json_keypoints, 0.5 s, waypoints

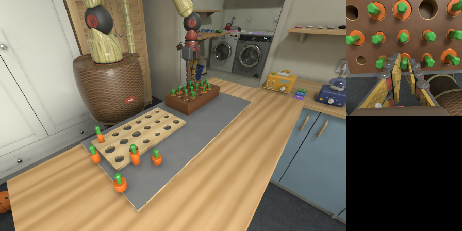R 398 282 104, 0 0 -100, 5 -100 0, 13. Camera 933 -354 419, -61 57 -55, 69 72 -2
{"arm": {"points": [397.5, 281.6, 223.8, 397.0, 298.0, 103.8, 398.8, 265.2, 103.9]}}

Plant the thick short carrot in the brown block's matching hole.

{"arm": {"points": [397.7, 281.6, 219.2, 396.4, 306.1, 99.2, 399.1, 257.1, 99.2]}}
